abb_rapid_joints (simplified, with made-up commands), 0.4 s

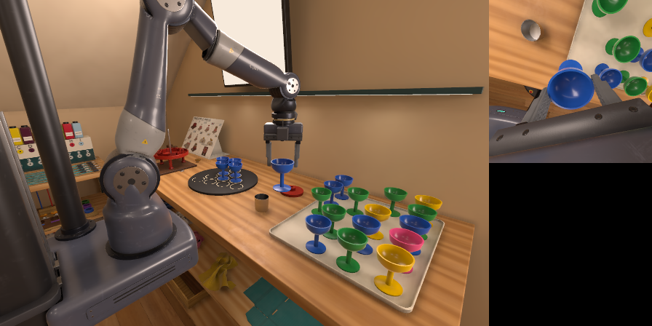R joints 17 24 90 -1 66 -51, 458 -122 237, 0 -1 -100, 57 -82 1, 71. Torso joints 581. Base. Camera -67 -523 445, 64 70 -30, 73 -68 -2
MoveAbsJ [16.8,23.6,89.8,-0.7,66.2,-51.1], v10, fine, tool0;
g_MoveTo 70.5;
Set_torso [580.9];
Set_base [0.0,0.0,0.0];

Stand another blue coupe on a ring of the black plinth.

MoveAbsJ [3.1,23.1,89.4,-0.5,67.3,-37.5], v300, fine, tool0;
g_MoveTo 64.6;
Set_base [0.2,-0.2,0.0];
